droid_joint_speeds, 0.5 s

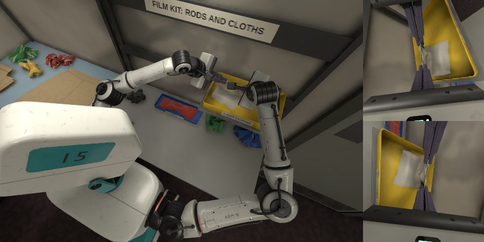R joints 125 53 -93 84 93 -75 -57, 618 -302 419, 68 15 -72, 73 -6 68, 2. L joints 114 -10 -81 45 -90 62 -46, 627 -200 419, 56 -52 -64, -73 6 -68, 2. Torso joints 327. Base. Camera 77 -259 973, 44 22 -87, 43 -90 -1

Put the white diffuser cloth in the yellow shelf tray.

[-0.06, 0.09, 0.01, 0.12, 0.10, -0.10, 0.13, 1.00, 0.01, -0.15, -0.03, -0.17, 0.08, 0.27, -0.02, 0.96, 0.000, 0.000, 0.000, 0.000]
